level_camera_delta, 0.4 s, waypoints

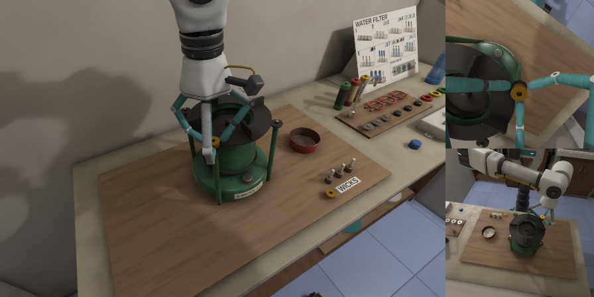R -33 317 321, 0 100 0, -87 0 -49, 32, tips 0 -23 167, 19 11 167, -19 11 167. Camera 1322, -3 69 72, 100 5 0

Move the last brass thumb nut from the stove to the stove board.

R501500501500490500489t500504500i496497500m506496500
